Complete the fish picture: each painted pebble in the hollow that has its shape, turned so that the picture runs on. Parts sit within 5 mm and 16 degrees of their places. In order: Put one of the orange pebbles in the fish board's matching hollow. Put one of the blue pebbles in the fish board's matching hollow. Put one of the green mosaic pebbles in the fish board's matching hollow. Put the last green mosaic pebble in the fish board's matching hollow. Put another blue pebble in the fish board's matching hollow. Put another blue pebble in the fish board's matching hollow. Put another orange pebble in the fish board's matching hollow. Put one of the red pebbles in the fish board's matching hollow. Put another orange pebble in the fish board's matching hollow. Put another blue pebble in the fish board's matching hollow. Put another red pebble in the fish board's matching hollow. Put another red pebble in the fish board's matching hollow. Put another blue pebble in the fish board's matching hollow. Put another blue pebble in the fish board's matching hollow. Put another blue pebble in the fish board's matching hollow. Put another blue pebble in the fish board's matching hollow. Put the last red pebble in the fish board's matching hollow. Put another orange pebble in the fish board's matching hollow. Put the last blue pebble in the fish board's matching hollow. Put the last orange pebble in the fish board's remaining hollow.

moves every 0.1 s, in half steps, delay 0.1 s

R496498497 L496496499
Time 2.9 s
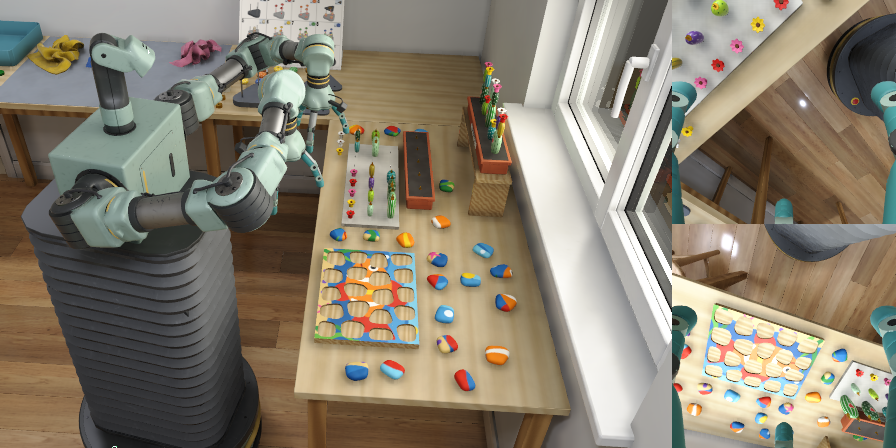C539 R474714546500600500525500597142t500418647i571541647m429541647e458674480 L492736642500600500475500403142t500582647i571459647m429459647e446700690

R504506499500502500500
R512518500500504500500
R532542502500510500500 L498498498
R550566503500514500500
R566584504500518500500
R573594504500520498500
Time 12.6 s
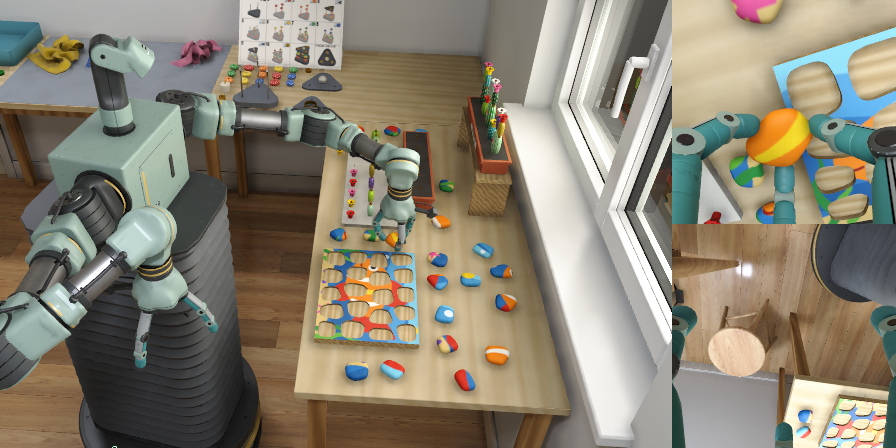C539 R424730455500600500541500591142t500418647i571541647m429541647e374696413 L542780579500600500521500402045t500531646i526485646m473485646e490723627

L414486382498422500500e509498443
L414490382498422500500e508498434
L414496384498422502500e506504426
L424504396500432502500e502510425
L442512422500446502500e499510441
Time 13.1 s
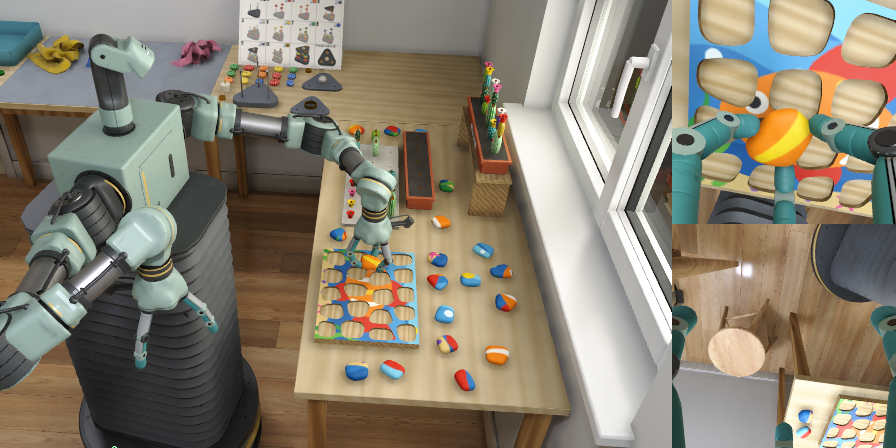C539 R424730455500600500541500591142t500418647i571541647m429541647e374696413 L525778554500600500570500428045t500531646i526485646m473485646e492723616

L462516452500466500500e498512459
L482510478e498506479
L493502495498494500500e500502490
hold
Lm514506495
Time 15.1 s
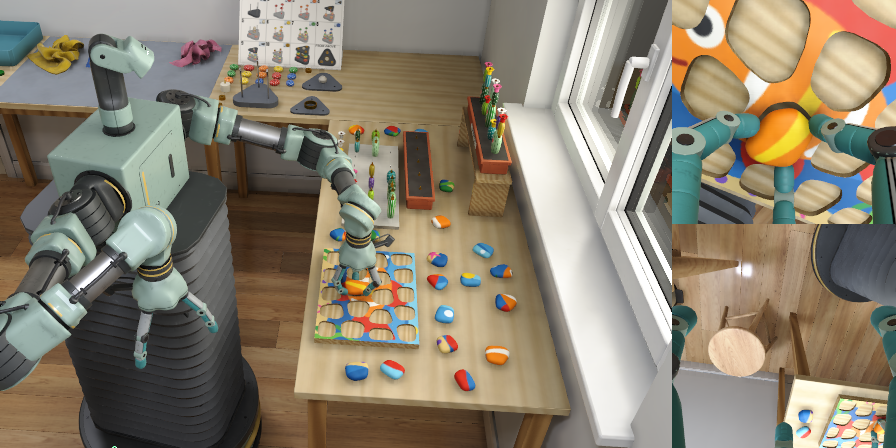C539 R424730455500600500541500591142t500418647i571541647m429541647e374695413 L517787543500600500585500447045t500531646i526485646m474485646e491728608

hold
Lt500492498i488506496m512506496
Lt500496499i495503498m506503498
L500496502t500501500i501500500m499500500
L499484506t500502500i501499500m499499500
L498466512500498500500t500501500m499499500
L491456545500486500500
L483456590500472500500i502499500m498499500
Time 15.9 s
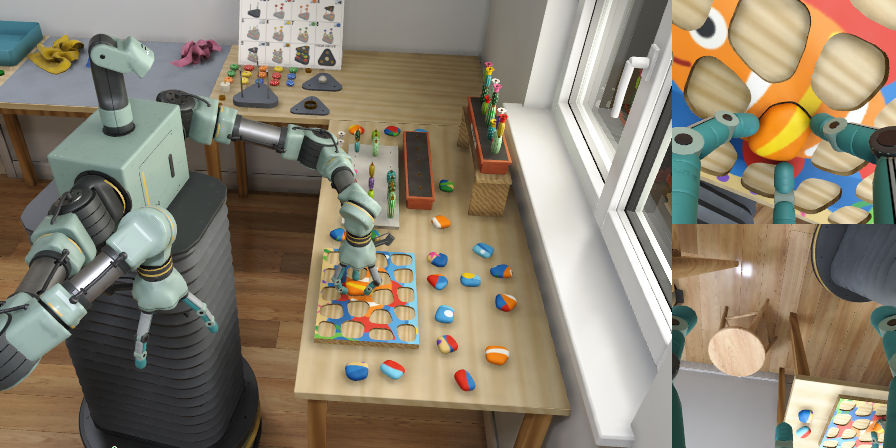C539 R424730455500600500541500591142t500418647i571541647m429541647e374695413 L517786543500600500585500447047t500532646i527484646m473485646e491727609

L477466632500460500500t500501500
L473476654500454500500
L472486660500452500500e463514644
L472494658500450500500e453514640
L473500656500452500500e444510636
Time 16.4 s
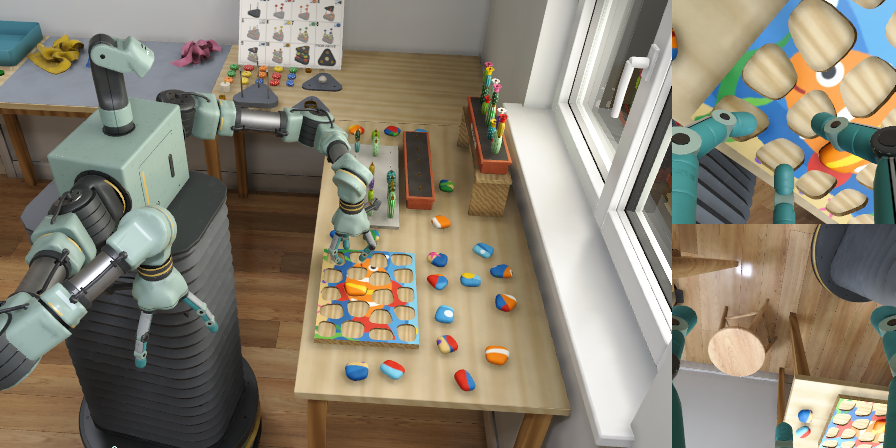C539 R424730455500600500541500591142t500418647i571541647m429541647e374695413 L513779568500600500596500471051t500533646i529483646m471483646e488725634

L473508654502452500500e437506629
L477514630502460502500
L482522594500470502500
L490520555500484500500
L495512526500492500500
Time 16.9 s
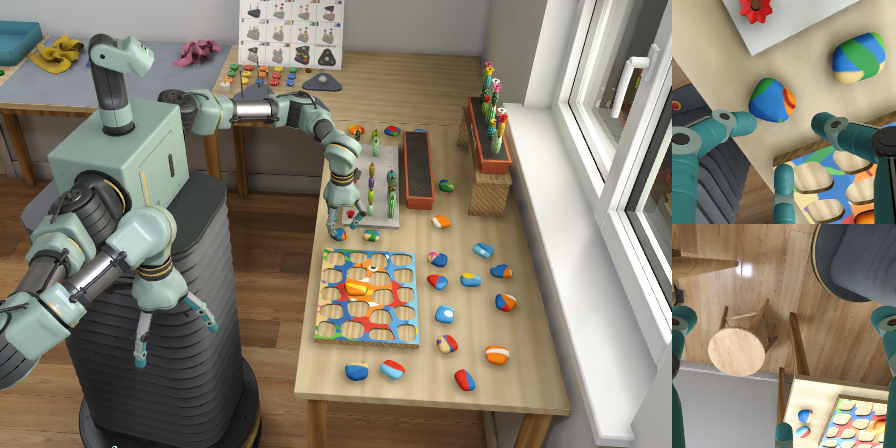C539 R424730455500600500541500591142t500418647i571541647m429541647e374696413 L508781597500600500600500502051t500533646i529483646m471483646e476728659

hold
hold
hold
hold
L500506502500502500500
L499516504
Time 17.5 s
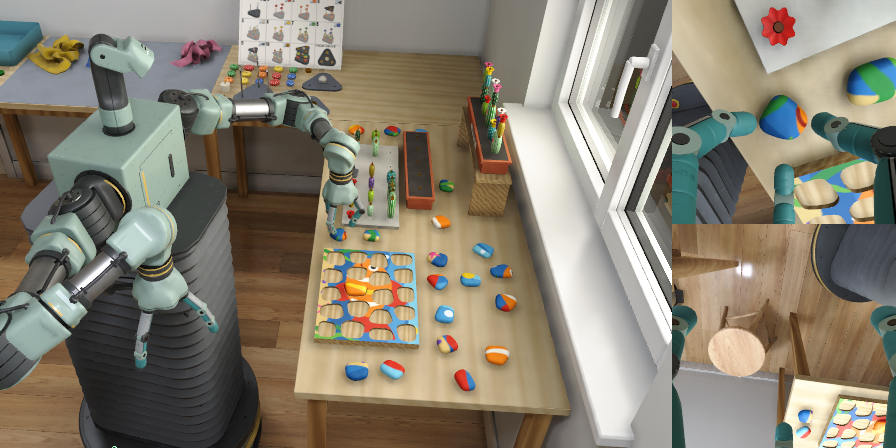C539 R425730455500600500541500591142t500418647i571541647m429541647e374696413 L507783600500600500600500506051t500533646i529483646m471483646e473728662

L499532504
L499540504500502500500
L499540504
L500532502
L498520502
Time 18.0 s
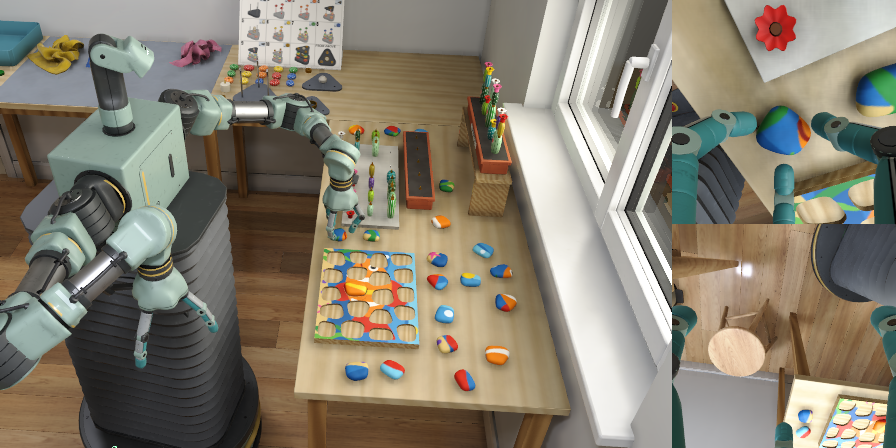C539 R425730455500600500541500591142t500418647i571541647m429541647e374696413 L507789601500600500600500505051t500533646i529483646m471483646e472731662

hold
hold
hold
Lt500497500i497501500m503502500
Lt500489500i490505500m510505500
Lt500498500i497502500m503502500
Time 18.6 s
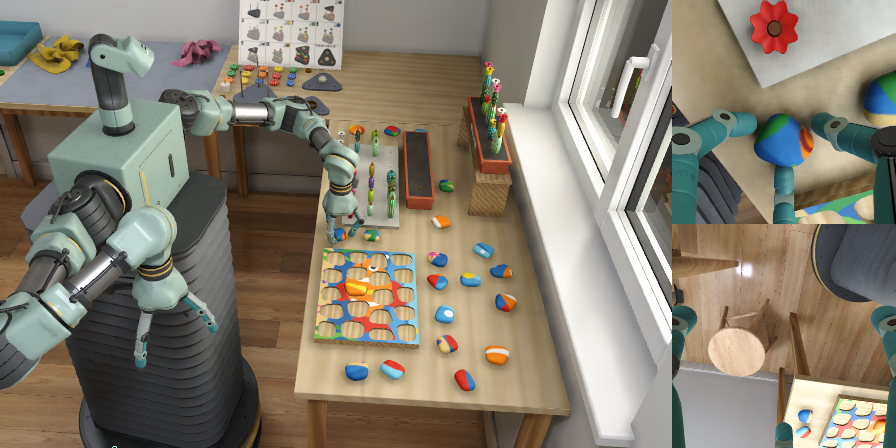C539 R424730455500600500541500591142t500418647i571541647m429541647e374696413 L507792601500600500600500505049t500532646i528484646m472484646e472733662

Lt500499500
Lt500498499i498502499m503502499
Lt500492498i492505497m509505497
Lt500488497i486508495m514508495
Lt500489496m514508494
L500494500i487507495
L500476500
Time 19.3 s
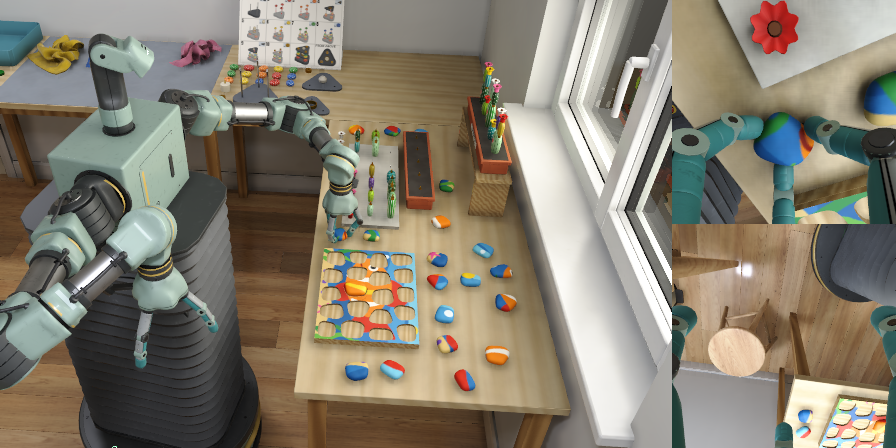C539 R424730455500600500541500591142t500418647i571541647m429541647e374696413 L507792601500600500600500505039t500527646i524487646m476486646e472733662

L503456494500504500500
L518438461500528500500m513509495
L536434419500556500500
R498498500 L551444381500580500500
L557460370500588500500
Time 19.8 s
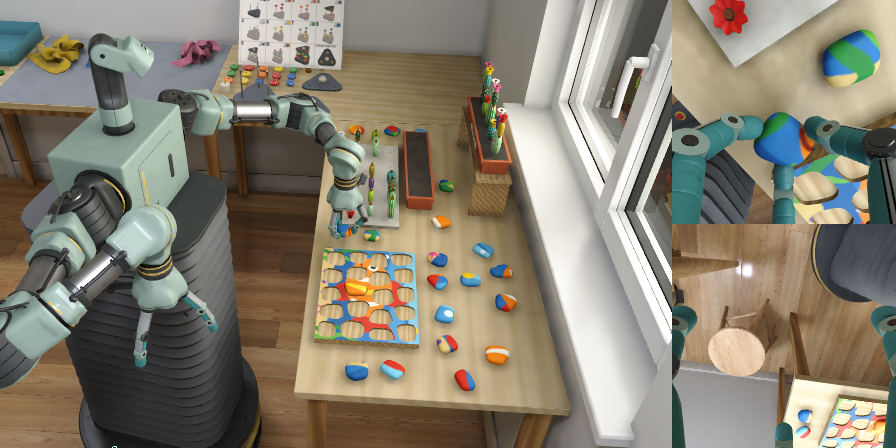C539 R424730456500600500541500591142t500418647i571541647m429541647e374696413 L511783593500600500599500486039t500527646i524486646m476486646e477728657

L547484391500576500500
L533502423500554498500
L516508460500530498500
hold
hold
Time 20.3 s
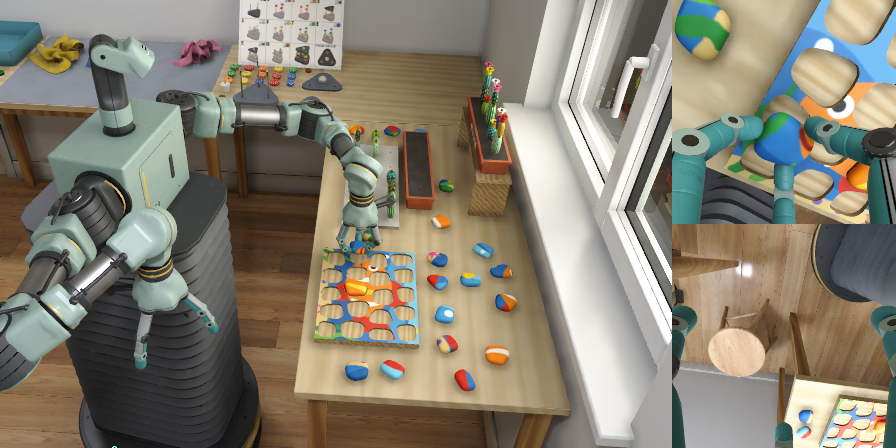C539 R425730455500600500541500591142t500418647i571541647m429541647e374696413 L520781574500600501583501445039t500527646i523486646m476486646e488723637

hold
L500498502498500500500
hold
hold
L497504504
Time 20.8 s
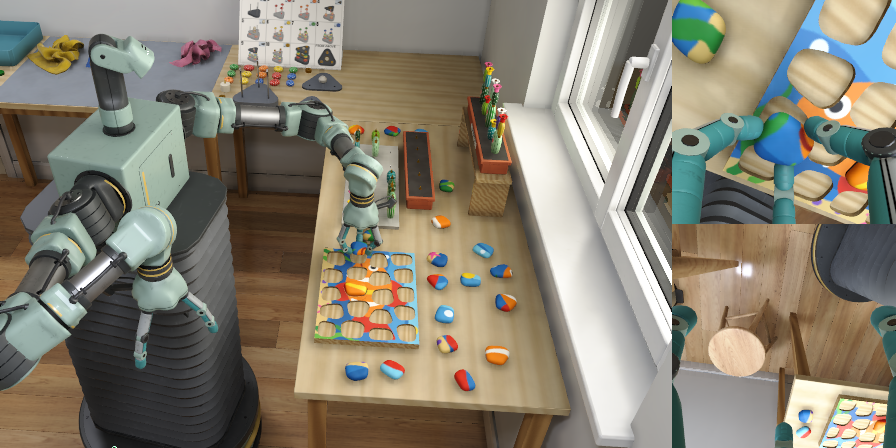C539 R424730455500600500541500591142t500418647i571541647m429541647e374696413 L520781574500600500583500444039t500527646i523486646m476486646e488723637

L497510504
L497520504
L499526504
L500526502
L500522502
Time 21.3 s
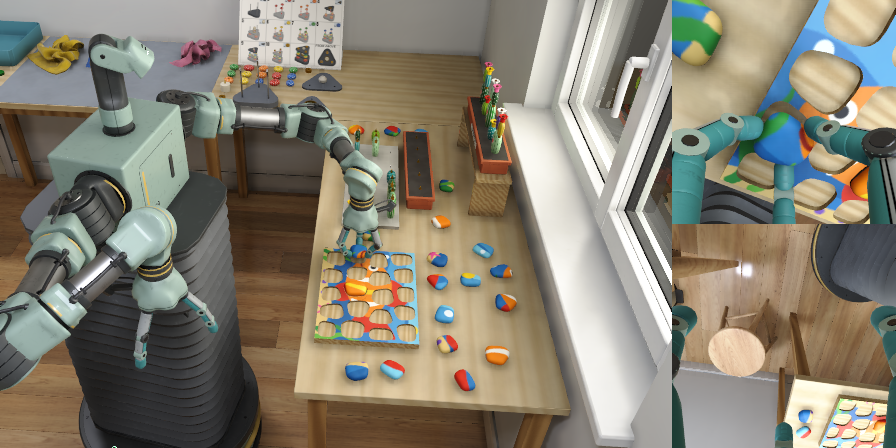C539 R424730455500600500541500591142t500418647i571541647m429541647e374696413 L520784574500600500583500444039t500527646i523486646m476486646e487725637

hold
L498504502
hold
hold
Lt500493498i491505497m510506496
Lt500497499i497502499m504502499
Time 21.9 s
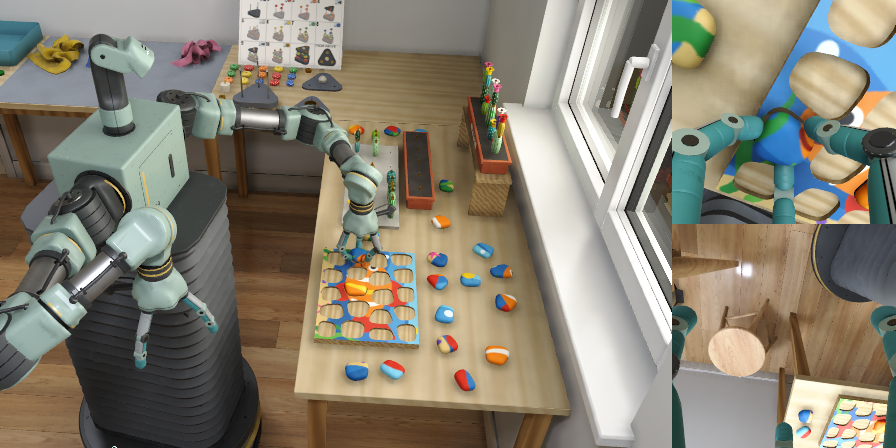C539 R424730455500600500541500591142t500418647i571541647m429541647e374696413 L520787574500600500583500444039t500527646i523486646m476486646e487727637

Lt500501500i501500500m499500500
Lt500502500i501499500m498499500
hold
hold
L498496502
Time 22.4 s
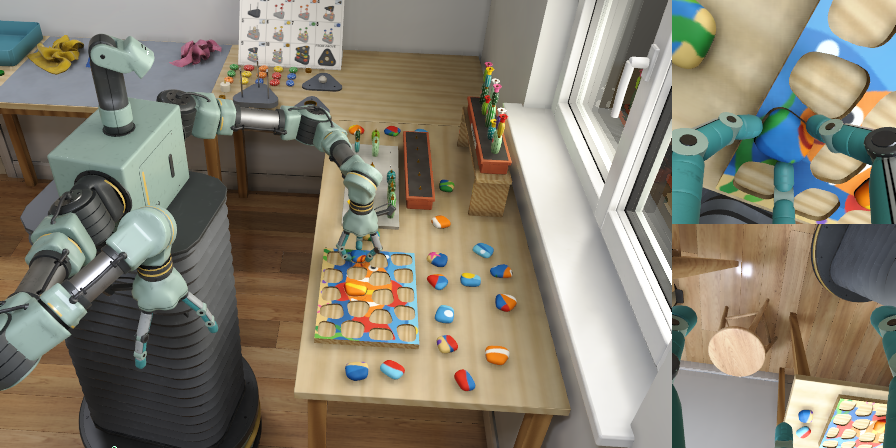C539 R424730455500600500541500591142t500418647i571541647m429541647e374696413 L520787574500600500583500444042t500529646i525486646m474485646e487727637

L499480504500496500500i501500500
L502464513500488500500t500501500i501499500
L514456535500460500500
L523460559502430500500i501499500e490494531
L532472579502406498500
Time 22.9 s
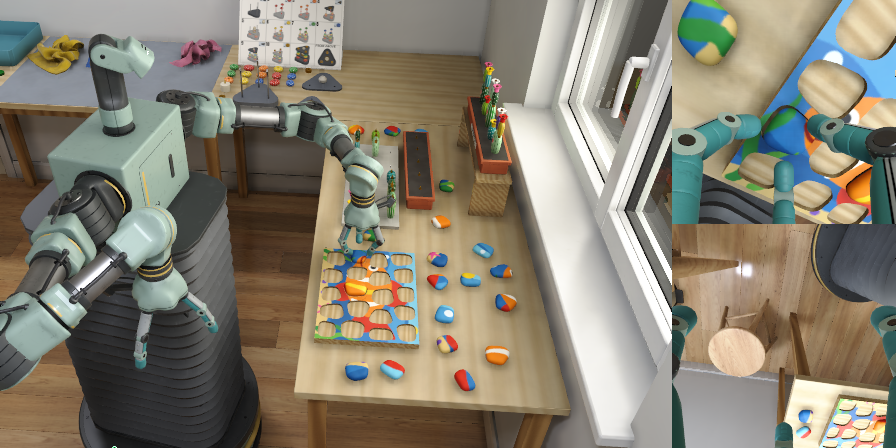C539 R424730455500600500541500591142t500418647i571541647m429541647e374696413 L521782577500600500589500455044t500530646i526485646m474485646e487724638

L533486586502398498500
L534496588502396498500
L533504584502400498500
L527512570502418498500e487504526
L519516550502442498500e491504517
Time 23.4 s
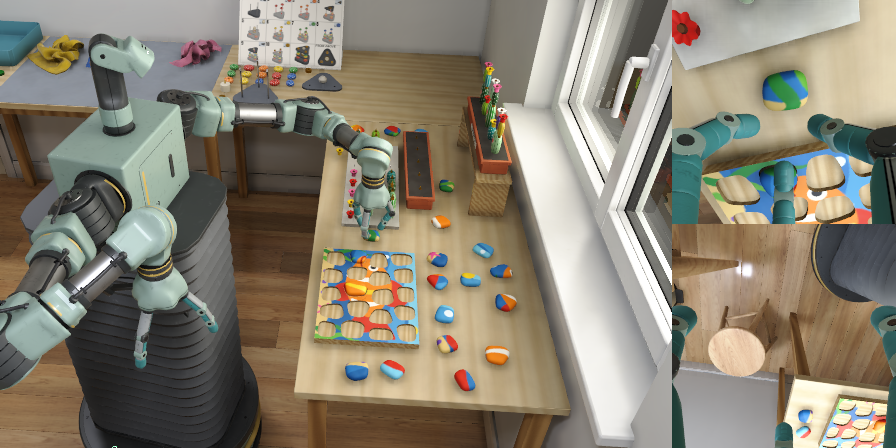C539 R424730455500600500541500591142t500418647i571541647m429541647e374696413 L528780595500600502597499526045t500530646i526484646m474485646e483726647

L509514528502468498500e497502506
hold
L499502504500496500500
hold
L498498502
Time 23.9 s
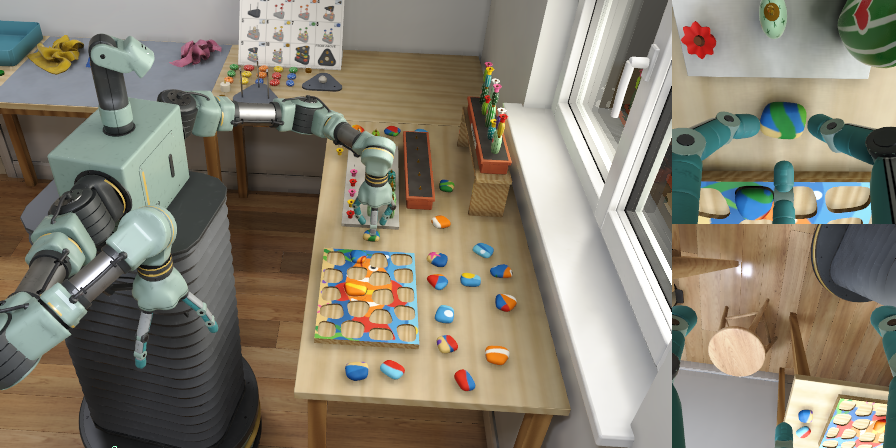C539 R424730455500600500541500591142t500418647i571541647m429541647e374696413 L530783599500600503589499545045t500530646i526484646m474485646e482726649

hold
L499502504t500503500i503499500m497498500
L501510506500502500500
L502522509
L501534506
L499540504
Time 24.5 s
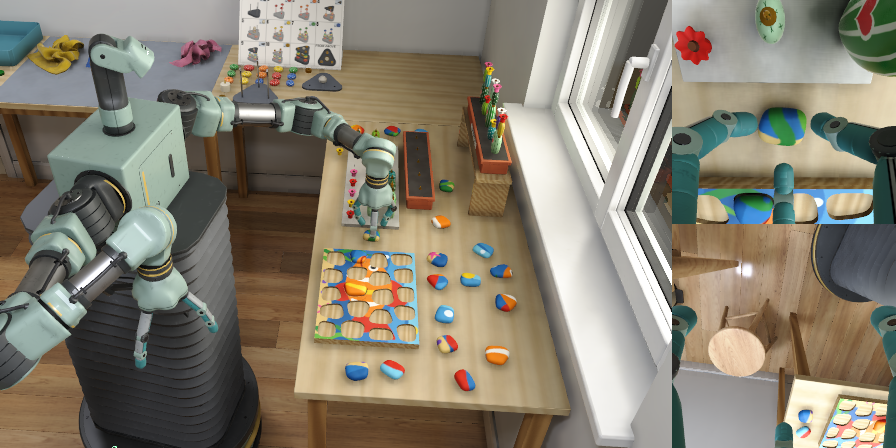C539 R424730455500600500541500591142t500418647i571541647m429541647e374696413 L531785600500600503590499544050t500533646i529484646m471483647e482727649

L497538504
L500526502
hold
hold
hold
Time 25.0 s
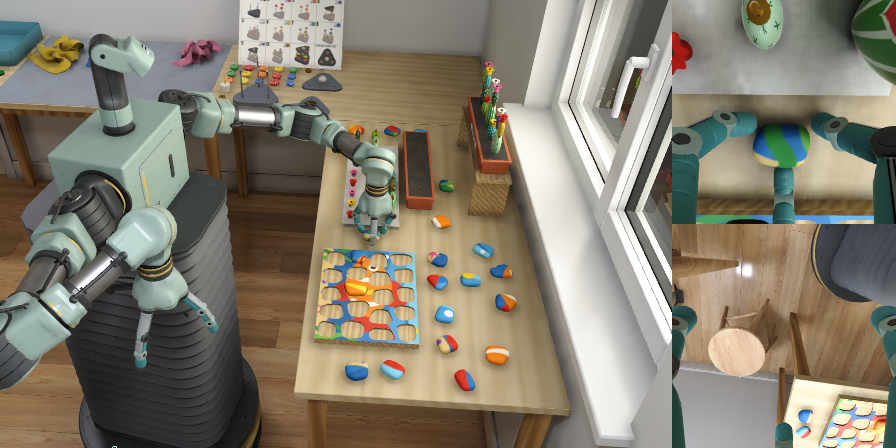C539 R425730455500600500541500591142t500418647i571541647m429541647e374696413 L531792601499600503590499544051t500533646i529483646m471483647e481731649

L498498502
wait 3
Lt500492500i493504500m507504500
Lt500499500i498501500m502502500
Lt500495499i493504498m507504498
Lt500493498i490506496m511506496
Lt500490497i487507495m513507495
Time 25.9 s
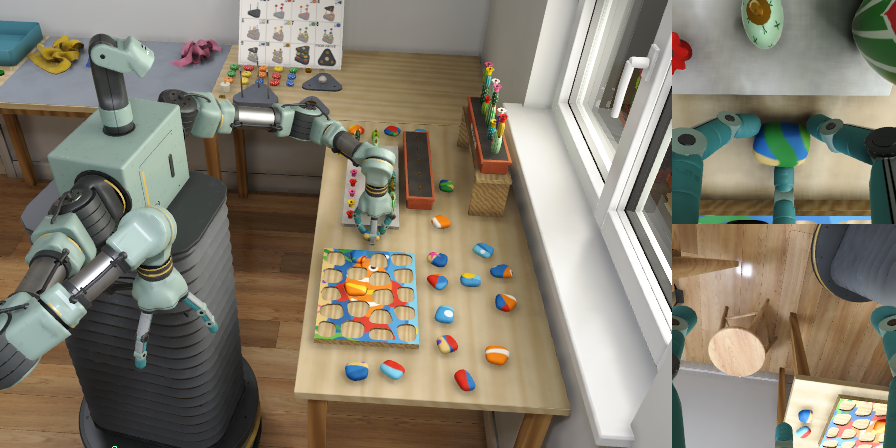C539 R424730455500600500541500591142t500418647i571541647m429541647e374696413 L531792601500600503590499544044t500530646i526485646m474485647e481731649

Lt500490497i487507495m514508495
L498488500i487507495
L498470500m513507495
L492452478500510500500
L479440441500528500500
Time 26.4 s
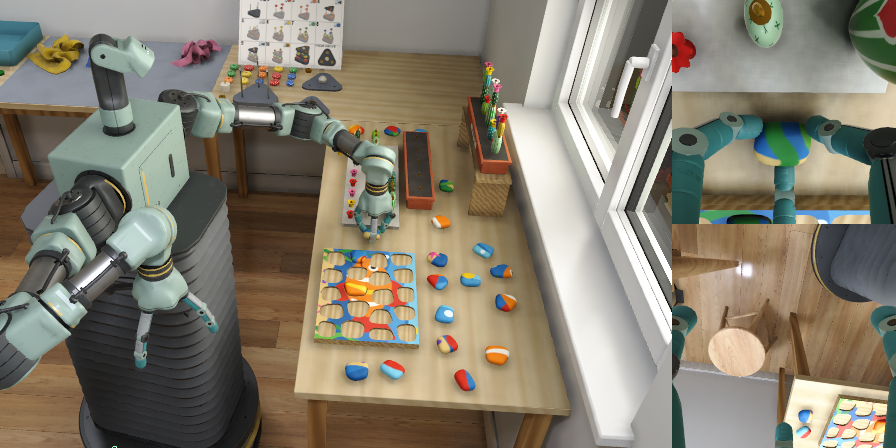C539 R425730455500600500541500591142t500418647i571541647m429541647e374696413 L531791601500600503590499544040t500528646i525486646m476486646e481730649

L464442400500546500500
L453452371500560502500
L448464358500566502500
L444474353498568502500
L445480351498570502500
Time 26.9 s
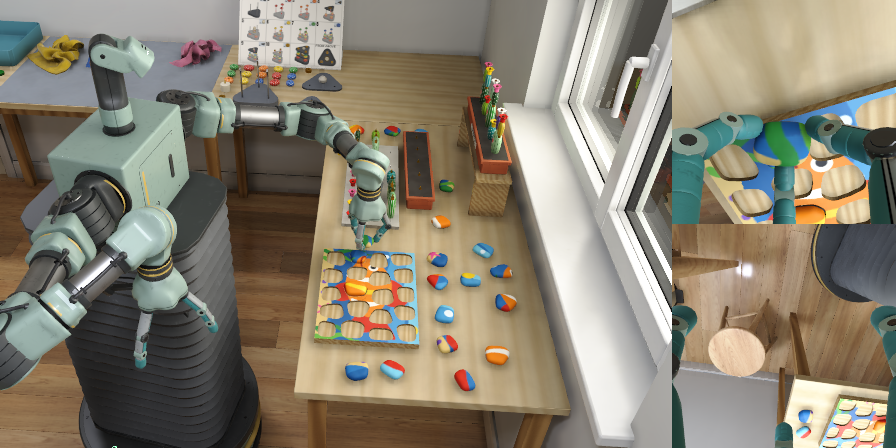C539 R424730455500600500541500591142t500418647i571541647m429541647e374696413 L523780578500600503600500509040t500528646i525486646m476486646e487724639

L444484353498570502500
L445486351498570502500e519494377
L444488353498570502500
L445490351498570502500
L444494353498572500500
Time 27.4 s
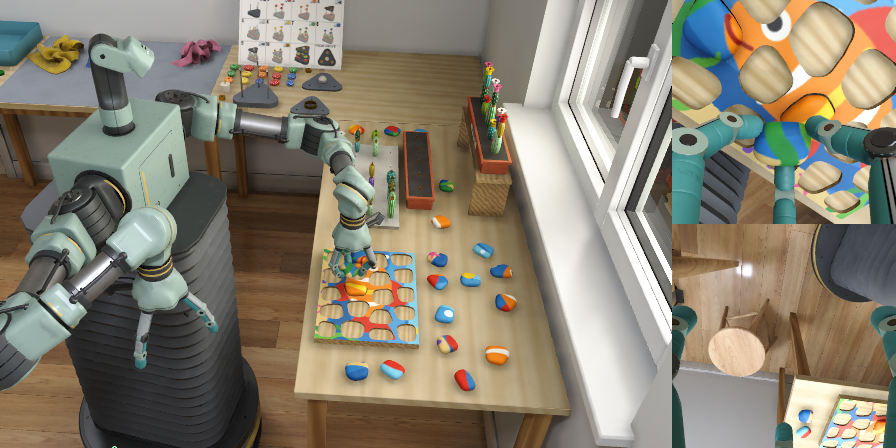C539 R425730455500600500541500591142t500418647i571541647m429541647e374695413 L512777546500600502591501458040t500528646i525486646m476486646e492722615

L446500353498570500500
L448506356498570500500
L452514375498560500500
L463520407498546500500
L478518445498528500500
